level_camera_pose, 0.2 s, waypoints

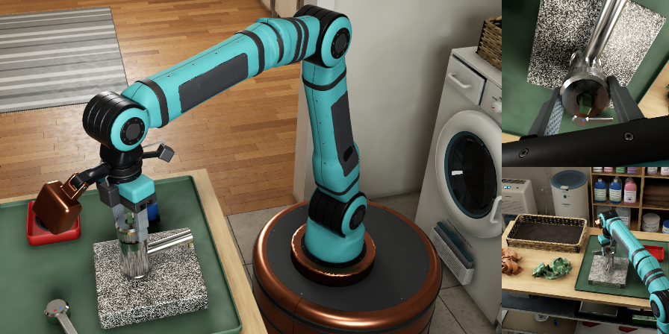R -218 709 832, 0 100 0, 76 0 -66, 53. Camera 1712, 0 57 82, 100 -1 0
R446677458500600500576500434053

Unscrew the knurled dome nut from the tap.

R446677458500600500600500493044
